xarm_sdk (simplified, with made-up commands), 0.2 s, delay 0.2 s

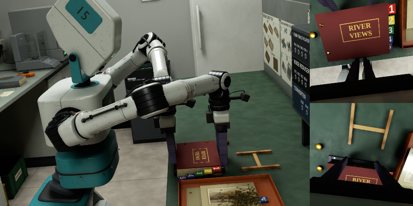R 522 -101 29, -2 0 -100, 2 -100 0, 96. L 358 -103 30, 3 0 -100, 2 -100 0, 14. Camera 443 -1336 608, -10 95 -29, 99 7 -11
right.set_servo_cartesian([522.5, -101.3, 29.3, -180.0, 1.0, 1.0])
right.set_gripper_position(637)
left.set_servo_cartesian([358.3, -103.4, 29.9, -179.8, -1.8, 1.0])
left.set_gripper_position(94)

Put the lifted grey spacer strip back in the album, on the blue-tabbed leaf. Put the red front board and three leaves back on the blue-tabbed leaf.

right.set_servo_cartesian([528.6, -99.9, 38.9, -179.9, 2.8, 1.2])
left.set_servo_cartesian([352.9, -103.7, 38.2, -179.9, -3.4, 1.3])
left.set_gripper_position(141)
